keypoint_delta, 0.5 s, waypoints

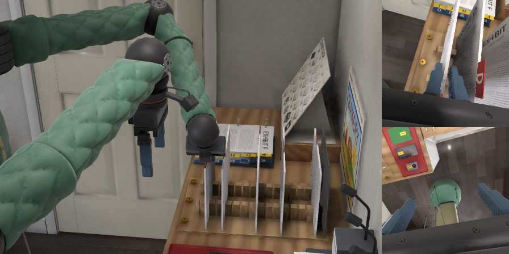R -90 593 1033, 0 100 0, -15 0 -99, 110. L 32 870 1500, 8 77 64, 99 0 -12, 13. Base. Camera 1081, -1 46 89, 100 2 0

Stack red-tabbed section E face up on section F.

R499500500501500500501500500 L499500499489499503515499500 B500500500
